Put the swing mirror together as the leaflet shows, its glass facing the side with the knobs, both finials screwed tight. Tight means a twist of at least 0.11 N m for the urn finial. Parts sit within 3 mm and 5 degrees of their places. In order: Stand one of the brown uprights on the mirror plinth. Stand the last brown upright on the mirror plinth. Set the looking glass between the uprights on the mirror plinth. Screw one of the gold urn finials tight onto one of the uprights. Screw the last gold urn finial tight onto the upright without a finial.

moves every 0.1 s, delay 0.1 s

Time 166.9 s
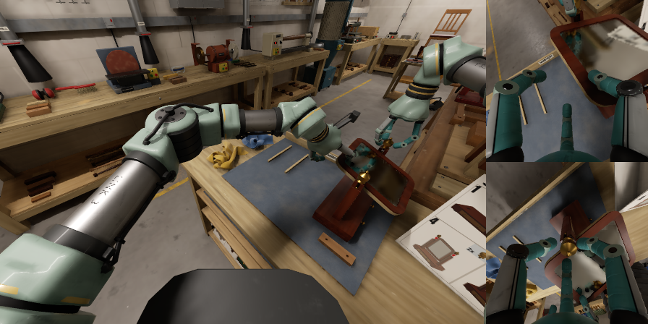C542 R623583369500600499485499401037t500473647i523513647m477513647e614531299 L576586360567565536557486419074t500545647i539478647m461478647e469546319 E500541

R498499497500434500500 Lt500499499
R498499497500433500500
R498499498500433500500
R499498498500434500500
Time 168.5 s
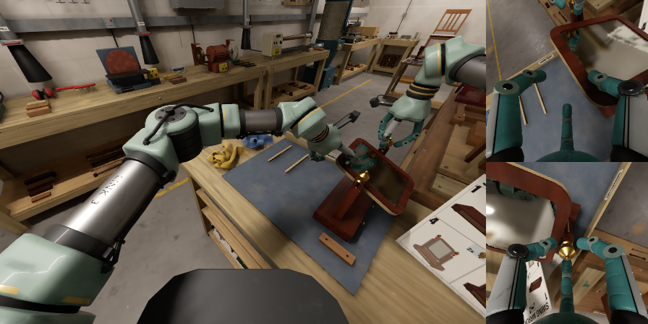C542 R623583368500600500584500554037t500473647i523513647m477513647e614528297 L577586360567565536557486419074t500545646i539478647m461478647e469546319 E500541

R499499498
Lt500499500
hold
R498499498
hold
R498499498 Lt500499499
hold
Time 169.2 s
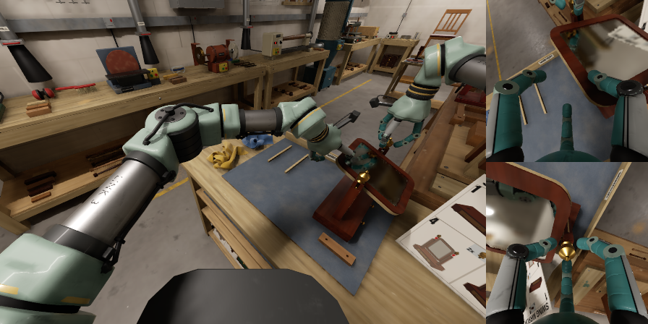C542 R623583369500600500584500554037t500473647i523513647m477513647e614529298 L576586360567565536557486419074t500545647i539478647m461478647e469546319 E500541

Rt500505500i496498500m505498500
R499499498500502500500
R499498498500503500500t500505500i496498500m505497500
R498498498500505500500t500505500i496497500m505497500
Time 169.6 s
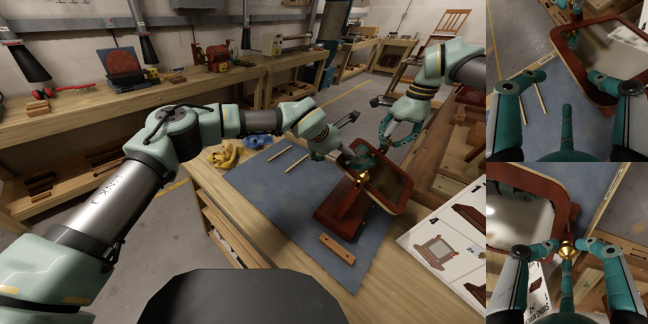C542 R623583369500600500585500553028t500478647i519511647m481511647e614529298 L577586360567565536557486419074t500545646i539478647m461478647e469546319 E500541

R498498498500517500500t500505500i496497500m505497500
R498499498501537500500t500505500i496497500m503498500
R498499498501554500500t500504498i495498498m505496497
R498499498500563500500t500509496i488495494m512492493
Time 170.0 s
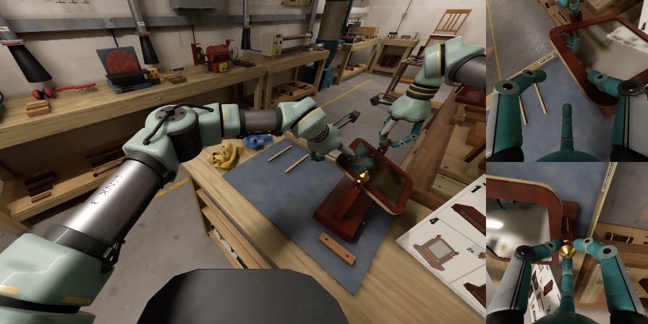C542 R623583369500600501598500519023t500482647i518509647m483511648e615529298 L577586360567565536557486419074t500545646i539478647m461478647e469546319 E500541

R499499498500566500500t500514492i481491489m519488488 Lt500500501
R498498498500567500500t500515492i480491488m519487488
R498498497501567500500i481491489
R498498497501567500500
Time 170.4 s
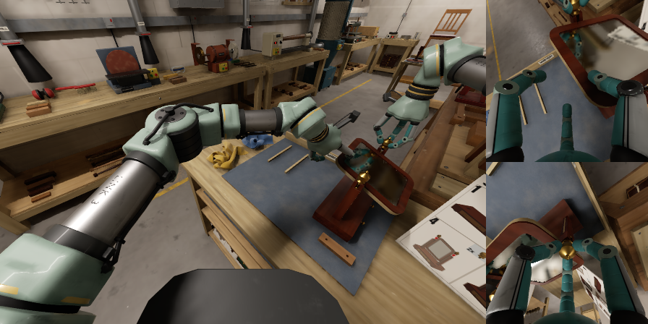C542 R623583369500600500582499443020t500483646i516509646m484510647e614530298 L576586360567565536557486419074t500545647i539478647m461478647e469546319 E500541

R499498497501567500500
R498497498500567500500
R498497498500567500500
R497498498501567500500 Lt500500499
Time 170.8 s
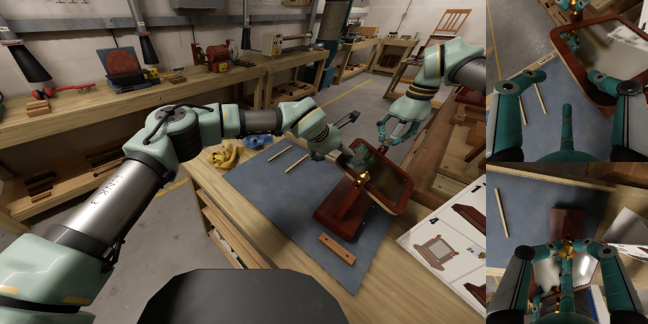C542 R623583368500600500516499401020t500483646i516509646m484510647e614531298 L576586360567565536557486419074t500545647i539478647m461478647e469546319 E500541

R498498498501567500500
R498497497501566500500
R498497497501566501500 Lt500499500
R498497498501566501500
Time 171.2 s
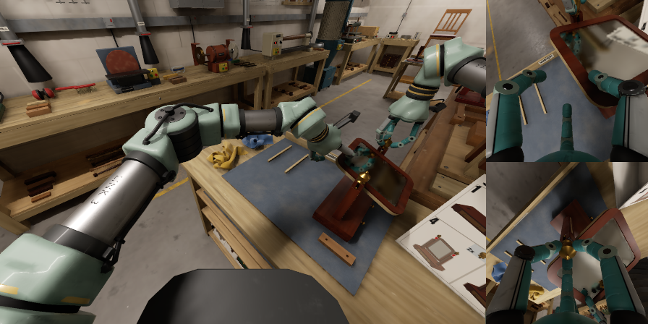C542 R623583368500600500449500414020t500483646i516509646m484510647e615531298 L576586360567565536557486419074t500546646i539478647m461478647e469546319 E500541

R498498498501567501500
R498498498500567500500i481492490
R498498498500567500500
R498497498500567500500e496510506 Lt500499500
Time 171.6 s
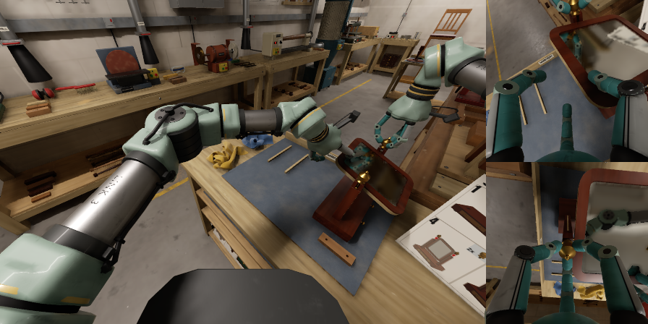C542 R623583368500600500403500477020t500483646i516509646m484510647e616533298 L576586360567565536557486419074t500545646i539478647m461478647e469546319 E500541

R498497498501567501500
R498498498501567501500
R498497497501567500500
R498497497500567500500
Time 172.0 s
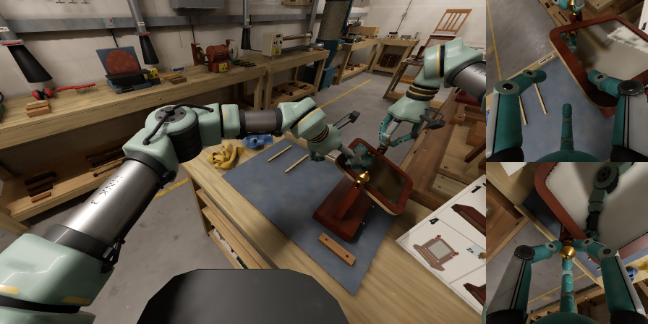C542 R623584369500600501416500555020t500483646i516509646m484510647e616535298 L576586360567565536557486419074t500545646i539478647m461478647e469546319 E500541

R498497498500567500500
R498497498501566501500
R498497498501566500500
R499497497501567500500
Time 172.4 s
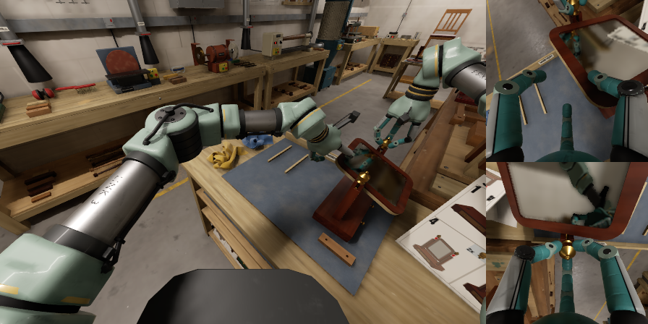C542 R623584368500600501481499598020t500483646i516509646m484510647e616537298 L576586360567565536557486419074t500545646i539478647m461478647e469546319 E500541

R498497498500555500500
R498497498500534500500
Rt500513493i480493489
hold
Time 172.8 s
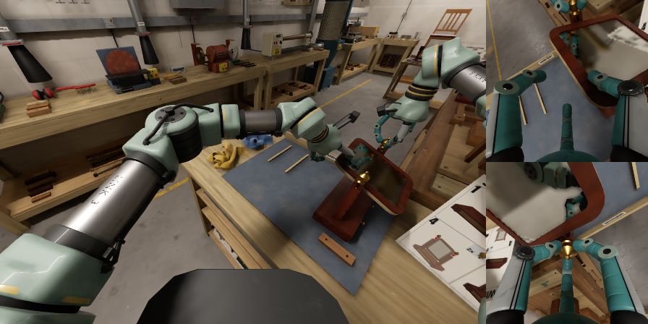C542 R623584368501600500540500592020t500483646i516509646m484510647e616538299 L576586360567565536557486419074t500545646i539478647m461478647e469546319 E500541

R498497498501500500500
Lt500499501
hold
hold
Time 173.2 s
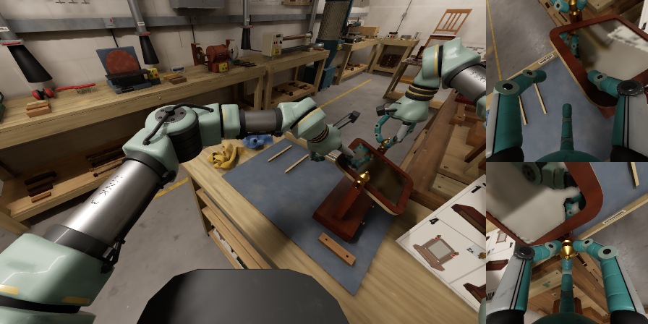C542 R623584368501600501540499592020t500483646i516510646m484509647e617538298 L576586360567565536557486419074t500544647i539478647m461478647e469546319 E500541

hold
hold
R498496498 Lt500500499
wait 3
R498496497500499500500t500510496i485494493m515491492
R498496497500497500500t500503499i495498498m505497498
R498497497500494500500t500499500i501500500m499500500
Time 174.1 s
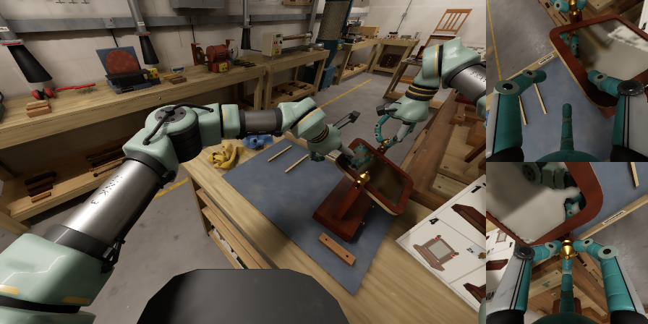C542 R623583368501600501539499592021t500482646i516510646m484509647e617538298 L576586360567565536557486419074t500545646i539478647m461478647e469546319 E500541

R498498498500489500500t500498500i502501500m498501500
R498498498500473500500t500497499i503501499m498502499
R498498498500455500500t500496499i503502499m497502499
R499499498500443499500t500495500i504503500m495503499
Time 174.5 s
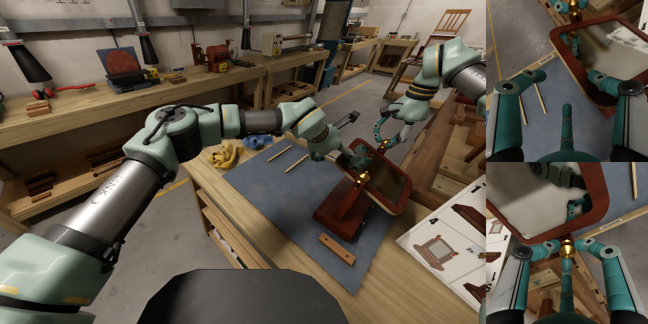C542 R623583368500600501511499599028t500478646i519511646m480511646e617538298 L576586360567565536557486419074t500545646i539478647m461478647e469546319 E500541

R499499498499438499500t500496501i504502501
R499499498499438499500t500497501m498501501
R498498498499438499500
R498498498500438500500
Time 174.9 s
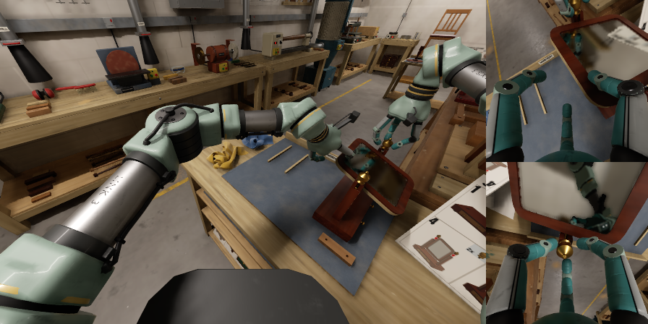C542 R623583369501600500449500586036t500474647i523513647m477513647e616536298 L576586360567565536557486419074t500545646i539478647m461478647e469546319 E500541

R498498498500437500500
R499499498500437499500
R499498498499438499500m500500499
R498498498499438499500
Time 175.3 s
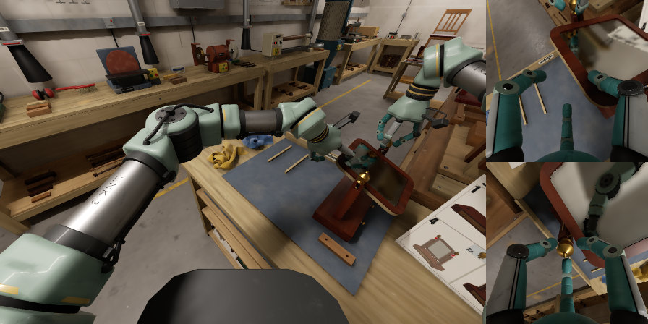C542 R623583369501600501402501518037t500474647i523513647m477513647e616534298 L576586360567565536557486419074t500545646i539478647m461478647e469546319 E500541

R498498498499438499500
R498499498500437500500
R498498498500437500500
R499498498500437499500
